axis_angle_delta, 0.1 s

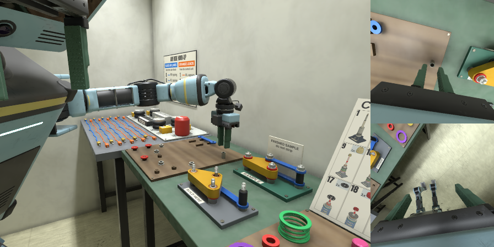R 398 -168 311, 0 0 -100, 0 -100 0, 110. L 625 435 58, 0 0 -100, 55 -83 0, 27. Base. Camera 558 -380 317, -9 97 -22, 100 9 -1

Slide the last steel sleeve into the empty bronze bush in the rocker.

right position: 0.0 0.0 0.0
left position: 0.0 0.0 -0.4; rotation: -0.43 -0.82 0.37 0.1
base: 0.0 0.0 0.0
